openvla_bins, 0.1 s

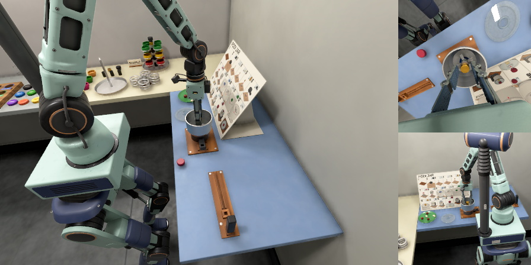R -2 -65 795, 6 71 70, 8 -71 70, 37. Base. Camera 1435, -5 -71 -70

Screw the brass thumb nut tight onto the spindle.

128 128 128 128 133 133 68 128 128 128
